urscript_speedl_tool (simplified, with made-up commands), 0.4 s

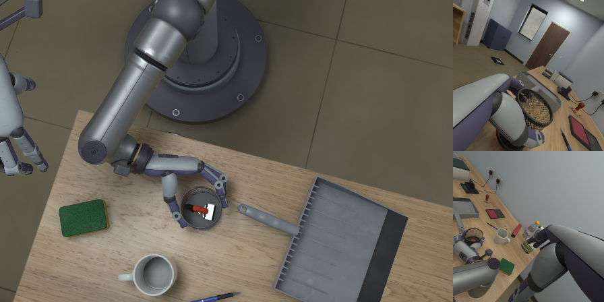R -288 718 185, 0 100 0, 13 0 -99, 106, tips 16 -12 136, 28 115 137, 6 116 138, -18 116 134. L -45 1023 85, 42 38 -82, -89 0 -46, 74, tips 17 -5 137, 26 -94 138, 6 -97 137, -16 -95 134. Camera 1093, 0 98 20, 100 0 0

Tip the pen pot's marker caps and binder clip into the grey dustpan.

right: speedl(in_tool([0.000, 0.000, 0.000, 0.00, 0.00, 0.00]), a=5)
right: rq_move(0)
right: set_thumb([0.000, 0.000, 0.000])
right: set_index([0.000, 0.000, 0.000])
right: set_middle([0.000, 0.000, 0.000])
right: set_ring([0.000, 0.000, 0.000])
left: speedl(in_tool([0.052, -0.001, -0.021, 0.00, 0.00, 0.00]), a=5)
left: rq_move(114)
left: set_thumb([-0.002, -0.007, 0.000])
left: set_index([-0.001, 0.007, 0.000])
left: set_middle([0.000, 0.006, 0.000])
left: set_ring([0.000, 0.004, 0.000])
